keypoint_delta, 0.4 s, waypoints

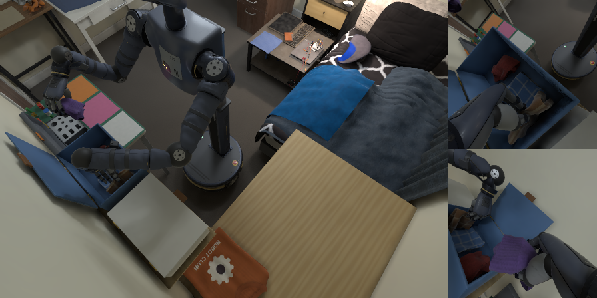R -682 806 579, -7 93 -37, -16 -38 -91, 20, tips 15 29 125, 21 64 126, 4 64 125, -13 59 122, -28 60 109. L -476 929 328, 30 88 -36, 56 -47 -68, 0, tips 16 -38 125, 20 -52 126, 5 -50 126, -12 -47 121, -28 -49 110. Base. Camera 1310, -3 90 44, 100 3 0

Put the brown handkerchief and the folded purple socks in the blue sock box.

R500500500499498496501501504t500503500i500498499m500500499r500500500l500500500 L448531539505499505503499504t504462481i499522490m500510495r500500500l500500500
